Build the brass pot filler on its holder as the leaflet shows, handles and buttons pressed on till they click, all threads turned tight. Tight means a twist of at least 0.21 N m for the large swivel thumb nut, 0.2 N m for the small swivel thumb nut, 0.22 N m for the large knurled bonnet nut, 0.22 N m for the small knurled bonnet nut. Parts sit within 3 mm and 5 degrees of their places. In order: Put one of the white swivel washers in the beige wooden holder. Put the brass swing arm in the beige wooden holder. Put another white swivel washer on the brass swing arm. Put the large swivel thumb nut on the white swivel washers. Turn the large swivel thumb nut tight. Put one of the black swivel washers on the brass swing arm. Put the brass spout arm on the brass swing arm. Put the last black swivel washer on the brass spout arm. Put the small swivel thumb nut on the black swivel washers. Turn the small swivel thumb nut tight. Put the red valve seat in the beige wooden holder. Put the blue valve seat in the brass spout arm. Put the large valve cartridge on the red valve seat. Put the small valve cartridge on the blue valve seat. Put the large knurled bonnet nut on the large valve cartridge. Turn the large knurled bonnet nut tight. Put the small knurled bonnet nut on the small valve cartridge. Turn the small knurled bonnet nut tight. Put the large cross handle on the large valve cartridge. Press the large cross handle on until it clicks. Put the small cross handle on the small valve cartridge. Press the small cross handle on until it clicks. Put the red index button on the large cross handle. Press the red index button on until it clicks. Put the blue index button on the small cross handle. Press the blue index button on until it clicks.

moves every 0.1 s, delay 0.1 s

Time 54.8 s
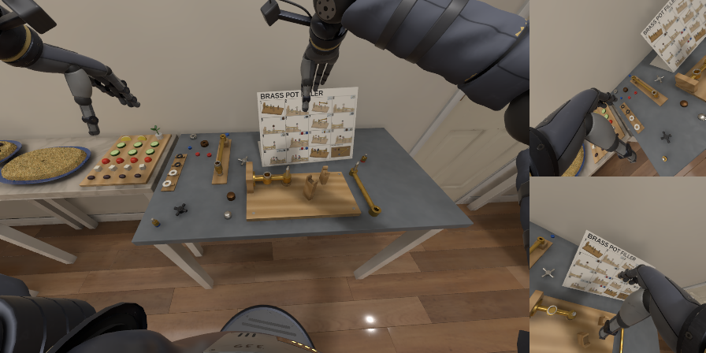C547 R526551364500600500517500599096t515488623i521606624m504606625r487607622l472604602e585525293 L419549336500600500483500401096t515512623i521394624m504394625r487393622l472396602e367550270

hold
R500497500 L500497500
R500490500e500491500 L500490500e500491500
R500482500e500482500 L500482500e500482500
R500476499e500477500 L501477499e500478501
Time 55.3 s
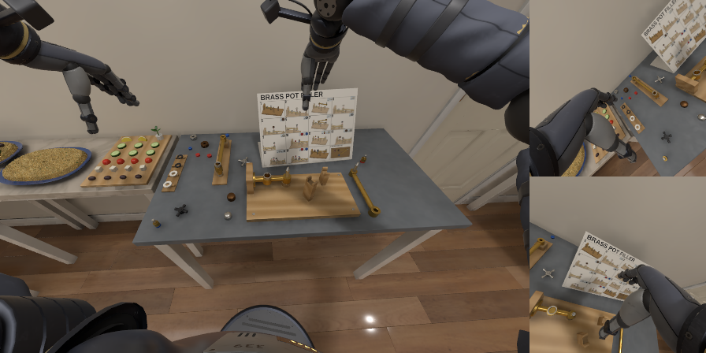C548 R526551364500600500517500599096t515488623i521606624m504606625r487607622l472604602e585525293 L419548336500600500483500401096t515512623i521394624m504394625r487393622l472396602e367549271

R500475499e499477500 L501475499e501478502
R500477500e500478500 L500476500e500478501
R501483500e501480500 L500482500e499479497
R500491500e502487500 L500491500e498486495
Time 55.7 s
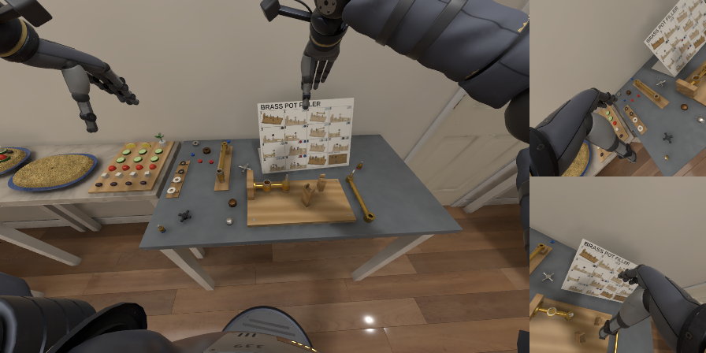C547 R526550364500600500517500599096t515488623i521606624m504606625r487607622l472604602e585524293 L419548336500600500483500401096t515512623i521394624m504394625r487393622l472396602e367549271

R500497500
hold
hold
hold
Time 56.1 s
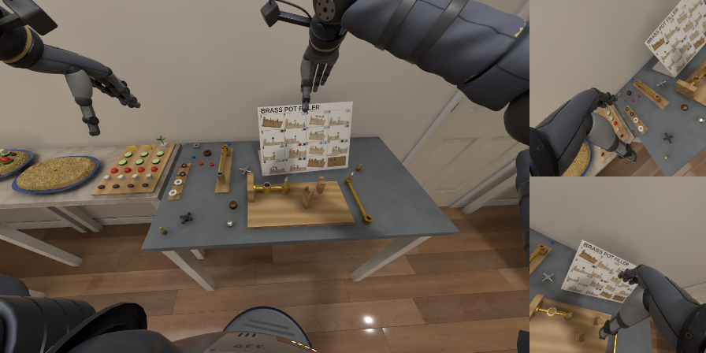C547 R526552364500600500517500599096t515488623i521606624m504606625r487607622l472604602e585525293 L419549336500600500483500401096t515512623i521394624m504394625r487393622l472396602e367550270

hold
hold
R499501498499500501500
R497503498498499503500
R494505497497498505500
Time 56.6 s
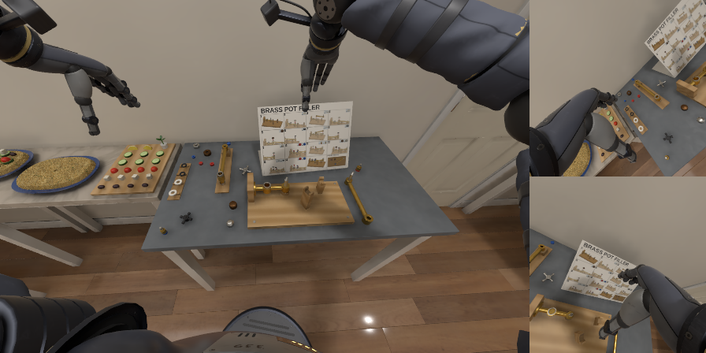C547 R526552364499600499517501599096t515488623i521606624m504606625r487607622l472604602e586525293 L419549336500600500483500401096t515512623i521394624m504394625r487393622l472396602e367550270

R492507495496498507500e504502499
R490508493494497509500e504501499
R488508491493497511500e504504500
R486509490492497513500e505506500
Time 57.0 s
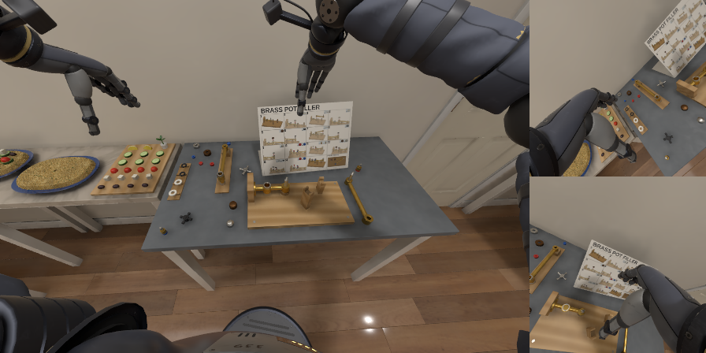C547 R521555361487599491512510599096t515488623i521606624m504606625r487607622l472604602e587527293 L419549336500600500483500401096t515512623i521394624m504394625r487393622l472396602e367550270

R483509489491496515500e505505500
R481506487490496517500e506507500
R480504485488497519500e507509500
R480501484487497521500e508509499
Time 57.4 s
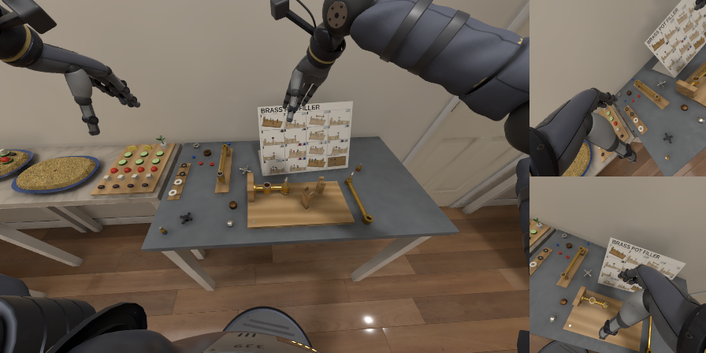C547 R513558355465591477502526597096t515488623i521606624m504606625r487607622l472604602e590530293 L419549336500600500483500401096t515512623i521394624m504394625r487393622l472396602e367550270

R479497484487498523500e508508499
R479492484486499524500e508509499
R480487486484501526500e509512499
R482482488483502528500e510513498
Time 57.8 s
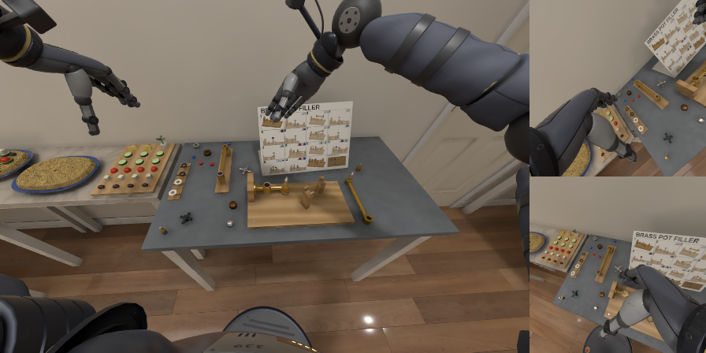C547 R502555348438567459488544589096t515488623i521606624m504606625r487607622l472604602e594534292 L419549336500600500483500401096t515512623i521394624m504394625r487393622l472396602e367550270

R486477491482503529500e511513497
R490472495481505530500e511514497
R495468500480506531500e511512496
R500465505479508531500e511513496
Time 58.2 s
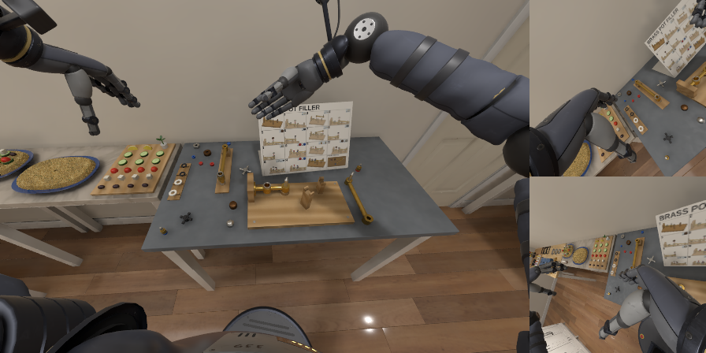C547 R495542344415521451470557576096t515488623i521606624m504606625r487607622l472604602e598539291 L419549336500600500483500401096t515512623i521394624m504394625r487393622l472396602e367550270

R505462512476510531500e510513496
R508459518473512532500e509512496
R510458524468514533500e508510496
R512459528461515534500e506507497
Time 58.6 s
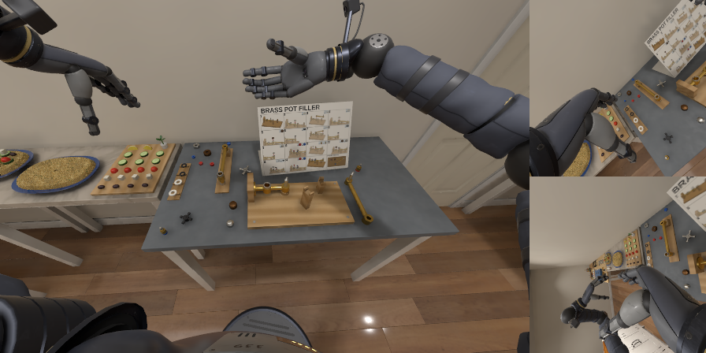C547 R497523351413462470452564560096t515488623i521606624m504606625r487607622l472604602e602544289 L419549336500600500483500401096t515512623i521394624m504394625r487393622l472396602e367550270

R513464532455515534500e504503497
R514474534450514533500
R514488533448512532500
R514503531447510531500
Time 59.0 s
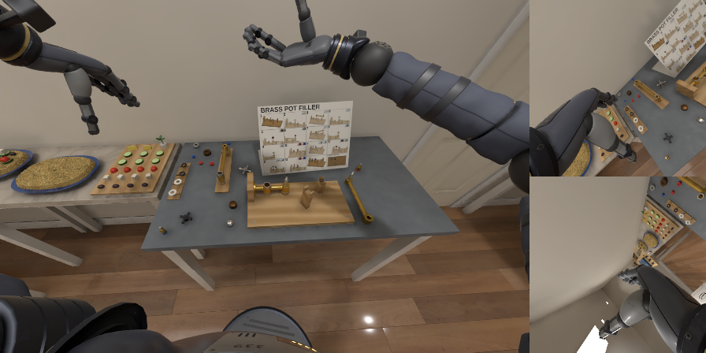C547 R505507368443423530428564527096t515488623i521606624m504606625r487607622l472604602e603545289 L419548336500600500483500401096t515512623i521394624m504394625r487393622l472396602e367549271

R511515527447509530500
R506520522448509528500
R500522516449509526500
R493520509452509525500
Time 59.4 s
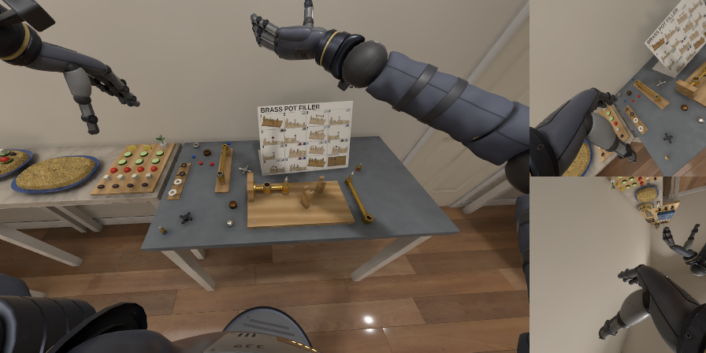C547 R510515381482455587406534498096t515488623i521606624m504606625r487607622l472604602e600542290 L419548336500600500483500401096t515512623i521394624m504394625r487393622l472396602e367549271

R487517502455510524500
R484515497458511523500e479488510
R485515492461512521500e480486508
R490516489463514519500e480486507
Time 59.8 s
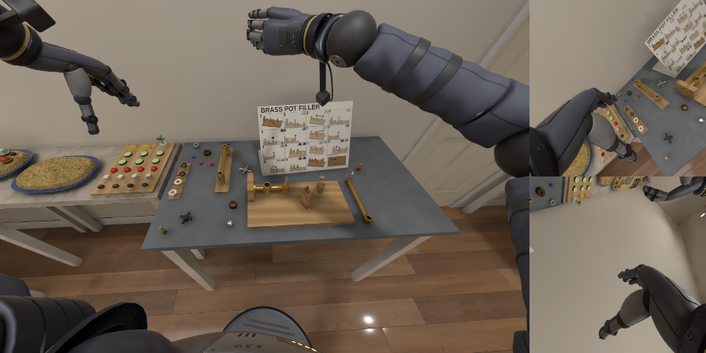C547 R506526382502517599400497503096t515488623i521606624m504606625r487607622l472604602e592537294 L419549336500600500483500401096t515512623i521394624m504394625r487393622l472396602e367550270

R497517487463516518500e485489504
R506519488465517517500e490492502
R515521489466518516500
R523521491467519515500
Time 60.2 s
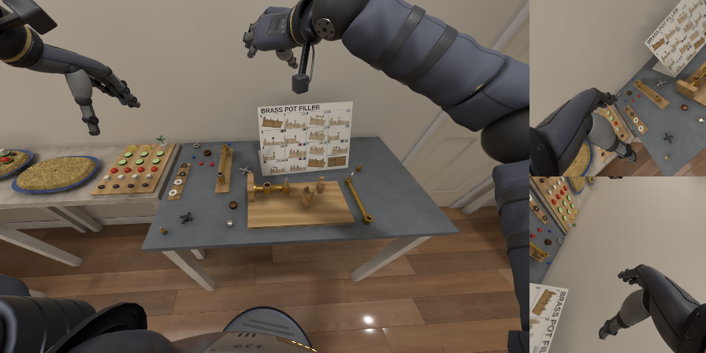C547 R506536376512567573408480533096t515488623i521606624m504606625r487607622l472604602e587533295 L419549336500600500483500401096t515512623i521394624m504394625r487393622l472396602e367550271

R527521491469519514500 L501499500
R528520491472518512500
R526517490475516511500
R523514491478514509500
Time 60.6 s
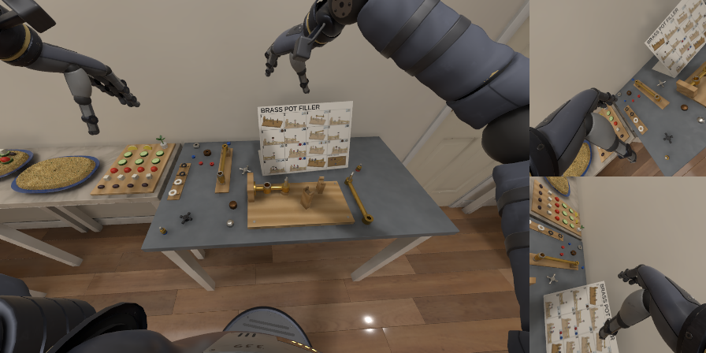C547 R517546370510594533426485565096t515488623i521606624m504606625r487607622l472604602e589535295 L419549336500600500483500401096t515512623i521394624m504394625r487393622l472396602e367550271

R520511491481512507500
R516508492485510506500
R513506494488507504500
R509504495492504503500
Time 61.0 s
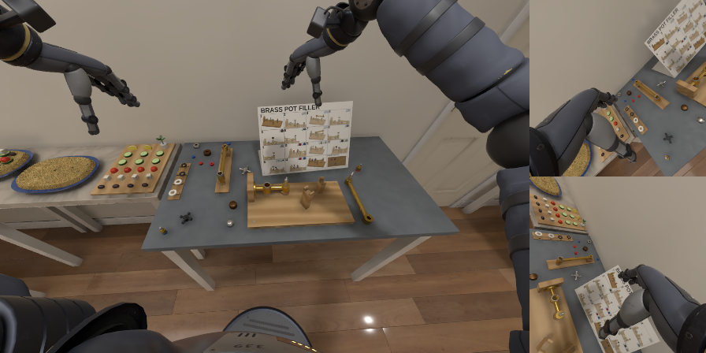C547 R525551365502600506440497580096t515488623i521606624m504606625r487607622l472604602e592537294 L419549336500600500483500401096t515512623i521394624m504394625r487393622l472396602e367550271

R504502497496503502500
hold
hold
hold
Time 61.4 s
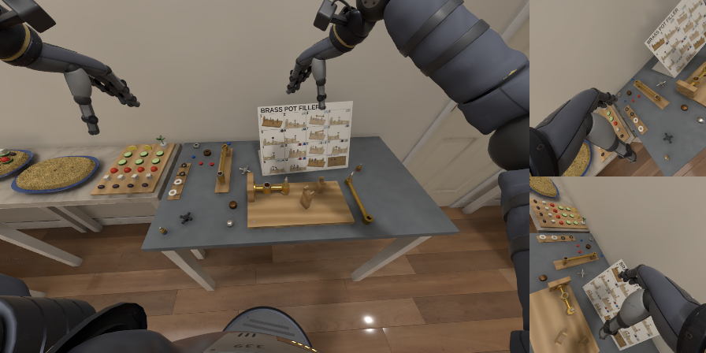C547 R526551364500600500443500582096t515488623i521606624m504606625r487607622l472604602e592537294 L419549336500600500483500401096t515512623i521394624m504394625r487393622l472396602e367550271

hold
Li501500500r500511501l500502501
Li502500500m501500500r500542494l502524507
Li502500500m502500500r502564467l506554496
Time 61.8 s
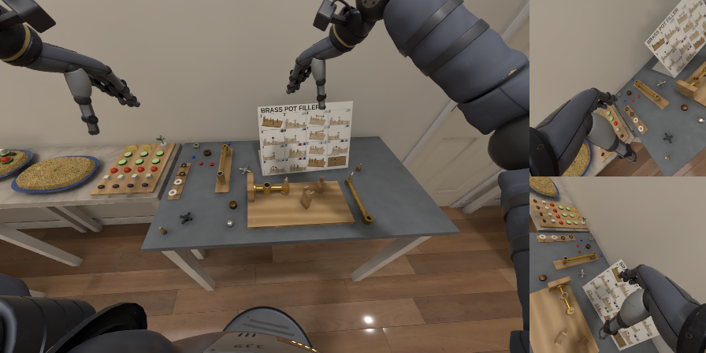C547 R526551364500600500442500582096t515488623i521606624m504606625r487607622l472604602e592537294 L419549336500600500483500401096t515512623i522395624m504394625r487409622l472402605e367550271

Lr503552448l507562468
Lr502524453l504539454
Li501500500l502512463
Ll500499483
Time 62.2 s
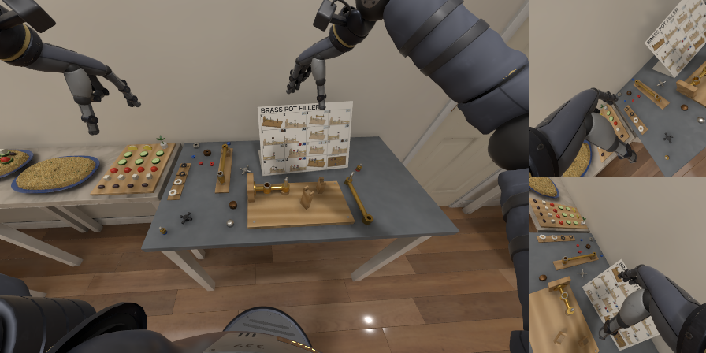C547 R526551364500600500442500582096t515488623i521606624m504606625r487607622l472604602e592537294 L419549336500600500483500401096t515512623i523394624m506394625r490460569l478462566e367550271

Lt500499500i500502501m500501500r500500497
L499506502500498500500t500491501i500512501m500509500
L498517506500496500500t500489501i500515501m500512500l501500499
L496530510500493500500t500485501i500512500m500512500
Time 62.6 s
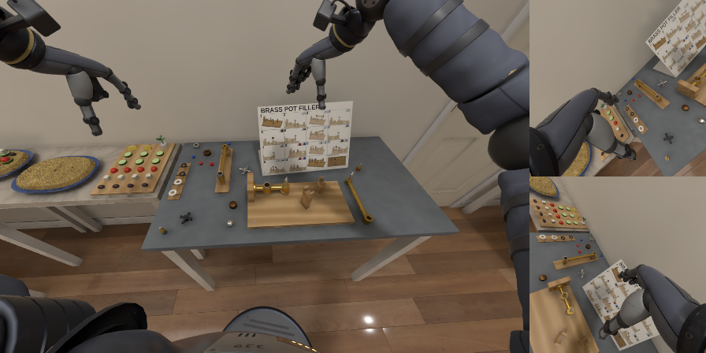C547 R526551364500600500442500582096t515488623i521606624m504606625r487607622l472604602e592537294 L418552338500600500486500401086t515505624i524406626m506401625r490460566l478461560e366550269

L494540515500490500500t500488500i500510499m500512500
L492546518500488500500t500487500i500511500m500512500
L492547519500487500500t500487500i500512500m500512500
L492547520501487500500t500487500i500511500m500512500
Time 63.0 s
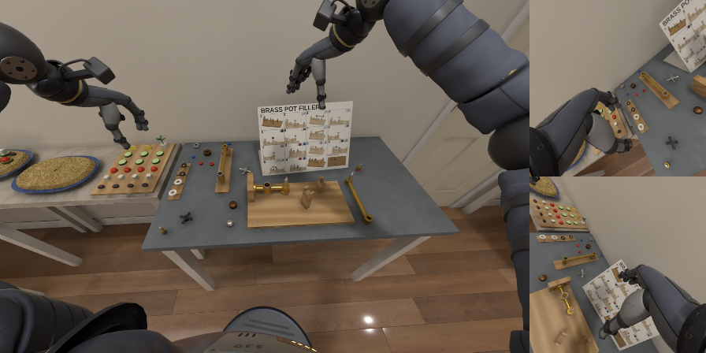C547 R526551364500600500442500582096t515488623i521606624m504606625r487607622l472604602e592537294 L415571345500600499503499400056t515489624i524419625m506416625r490460566l479461560e365553266

L492548521501486500500i500505500m500510500
L492548521500486500500t500498500i500504500m500505500
L492547522500486500500t500498500m500503500
L491547523501486501500t500495499i500504499m500503499r500500499l500500499
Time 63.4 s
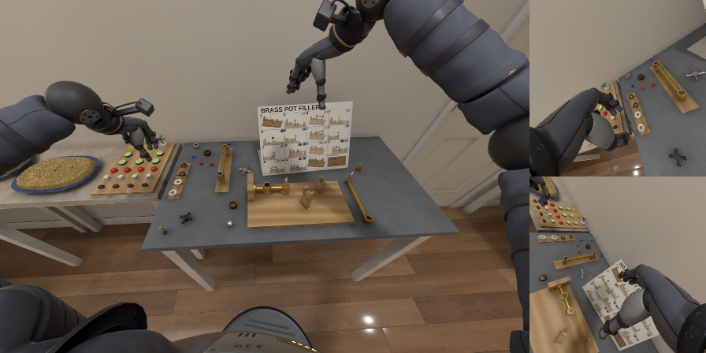C547 R526551364500600500442500582096t515488623i521606624m504606625r487607622l472604602e592537294 L412592354501600499524499403041t515482624i524426625m506425625r490460566l479461560e366556269

L491547523501486501500t500498500i500501500m501501500r500499500e506509516
L491547522500487500500t500493499i500504500m500504499r500500499e508510518
R501500500 L491546522500487500500t500502500i500499500m500499500r500500501e510513520
L492547522501487500500i500499500e511516520
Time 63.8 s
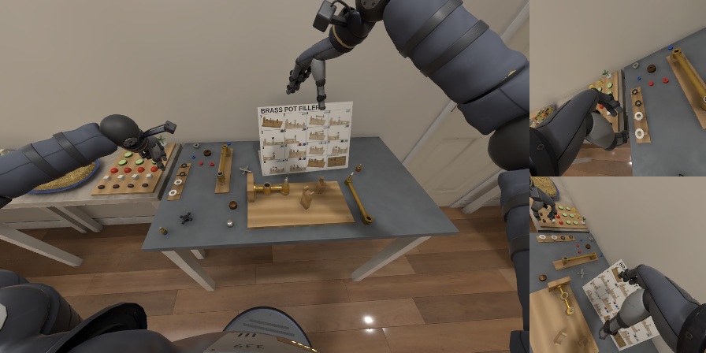C547 R526552364500600500442500582096t515488623i521606624m504606625r487607622l472604602e592537294 L408613364500600499543499410033t515476624i524429625m506428625r490460565l479461559e370561277

L492547522501487500500l500500501e513517521
L492543520500488501500
L494537517500490501500
L496529512501493500500
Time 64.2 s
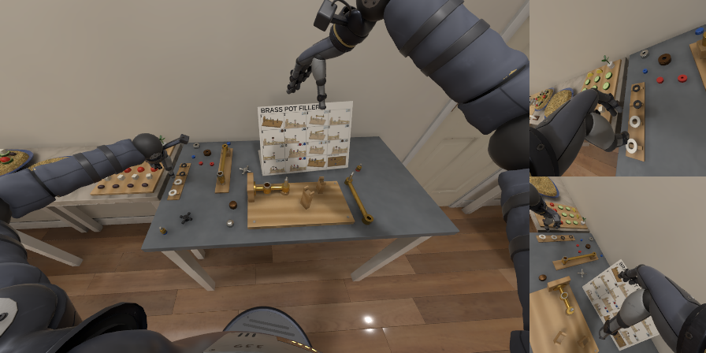C547 R526551364500600500442500582096t515488623i521606624m504606625r487607622l472604602e592537293 L405632373500600499559500419039t515480624i524427625m506426625r490460566l478461560e376569286

L497520507501496500500
L498511503
L500504501500499500500
L500500500
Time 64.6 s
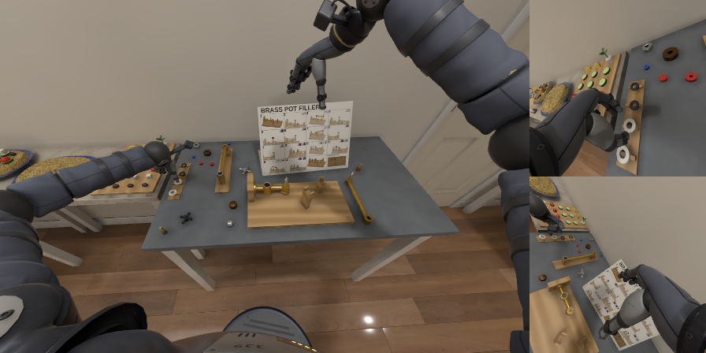C547 R526551364500600500442500582096t515488623i521606624m504606625r487607622l472604602e592537294 L404638375500600500562500421039t515480624i524427625m506426625r490460566l478461560e378571288

hold
hold
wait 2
L501508500
L501516499
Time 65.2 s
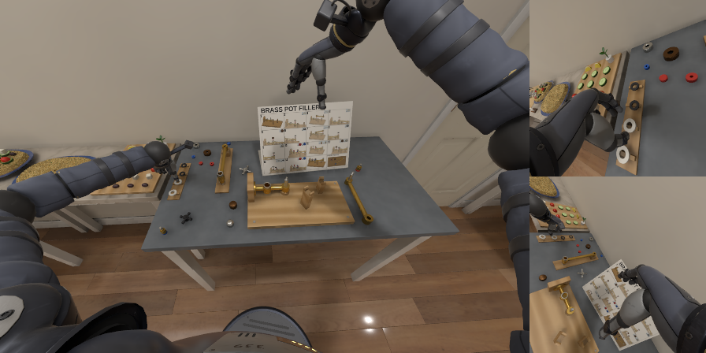C547 R526551364500600500442500582096t515488623i521606624m504606625r487607622l472604602e592537294 L404639375500600500562500421039t515480624i524427625m506426625r490460566l478461560e378572288

L501519499
L500518500
L500514500
L500510500
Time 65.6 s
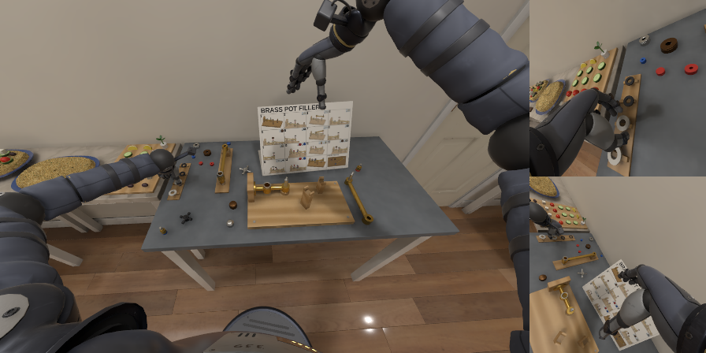C547 R526551364500600500442500582096t515488623i521606624m504606625r487607622l472604602e592537294 L404647375500600500562500421039t515480624i524427625m506426625r490460566l478461560e379575288

L500505500
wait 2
Lt500496500i500503500m500503500
Li500504500m500504500
Lt500496500i500504500
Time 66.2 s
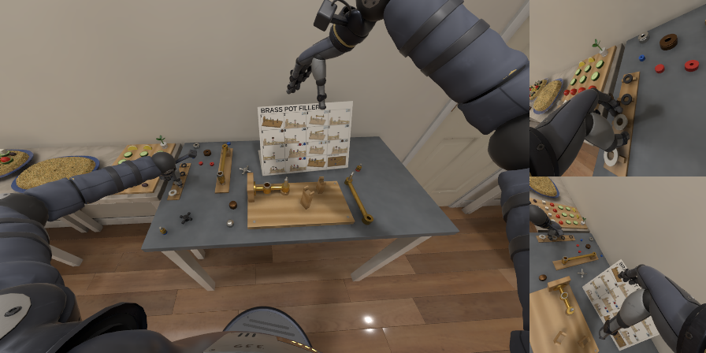C547 R526551364500600500442500582096t515488623i521606624m504606625r487607622l472604602e592537294 L404648375500600500562500421036t515479624i524428625m506428625r490460566l478461560e380575289

Lt500496500i500504500m500504500
Li500504500m500504500
Lt500497500i500504500m500504500
Lt500502500i500499500m500504500
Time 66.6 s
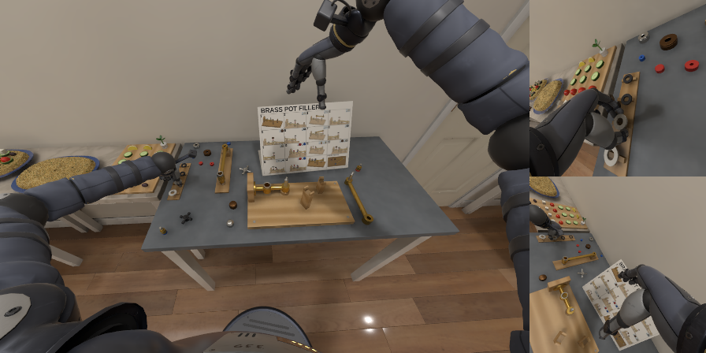C547 R526551364500600500442500582096t515488623i521606624m504606625r487607622l472604602e592537294 L404648375500600500562500421028t515475624i524432625m506432625r490460566l478461560e380575289

Lt500498500i500501500m501500500
Lt501491498i499504499m500502499r500500498l501500498
Lt501484496i499508498m500504498r500500497l501500497
Lt501488497i499506498
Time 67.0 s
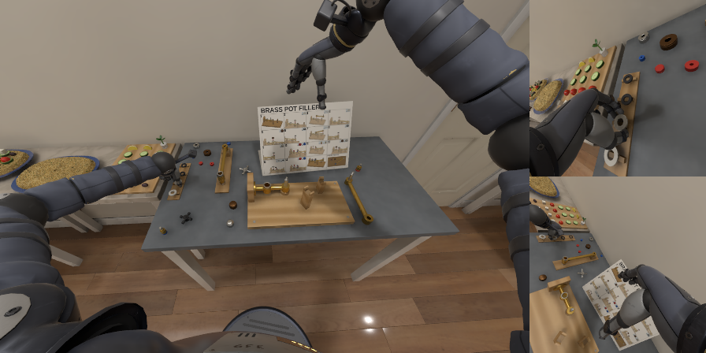C547 R526551364500600500442500582096t515488623i521606624m504606625r487607622l472604602e592537294 L404648375500600500562500421026t515474624i524433625m506433625r490460566l479461559e380575289

Li499507499m500505499r500500497l501500497
Lr500500497
Lt501490498l501500498
Li499507498m500505498r500500497l500500498
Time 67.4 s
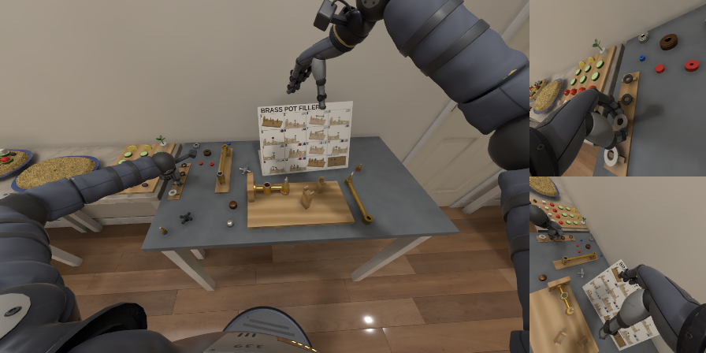C547 R526551364500600500442500582096t515488623i521606624m504606625r487607622l472604602e592537294 L404648375500600500562500421025t515474624i524433626m506434625r490460562l479461556e380575289

L500499500
L500493500r500499497l500500498
L501487500
L504483499500501500500r500499498l500499498
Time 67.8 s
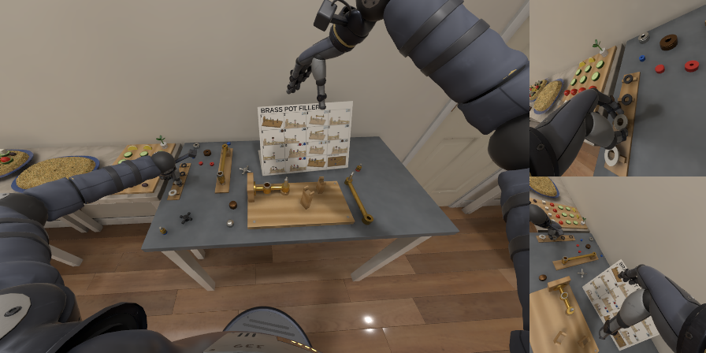C547 R526551364500600500442500582096t515488623i521606624m504606625r487607622l472604602e592537294 L404646375500600500562500421025t515474624i523434625m506434625r490460559l479461553e379574288

L508481499500503500500e497491499
L519480498500506500500e499491502
L531478497500510500500r500499499l500499499
L540478497500514500500
